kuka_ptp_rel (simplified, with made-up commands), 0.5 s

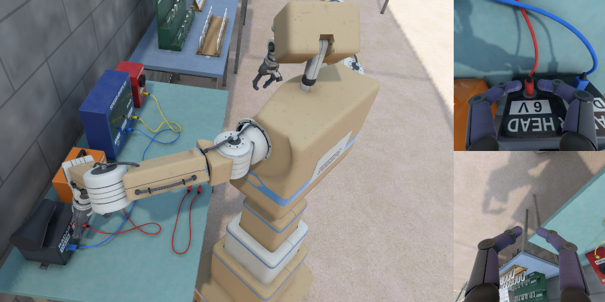R joints 117 47 -114 126 -77 -2 95, 376 -319 203, 23 -8 -97, 32 95 0, 23, tips 0 -20 146, 0 19 147. L joints 91 70 -121 83 -52 -6 51, 372 573 42, 17 13 -98, -60 80 0, 24, tips 0 21 130, 0 -20 130. Torso joints 561. Base. Camera -320 732 1037, 44 -55 -71, -72 -69 8

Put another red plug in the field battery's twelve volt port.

R: GRIP(22.7)
L: PTP_REL {A1 5.70, A2 3.88, A3 2.26, A4 6.91, A5 -7.63, A6 -2.10, A7 0.68}
L: GRIP(23.0)
L: SET_thumb({thumb_x 0.0, thumb_y -1.0, thumb_z -0.1})
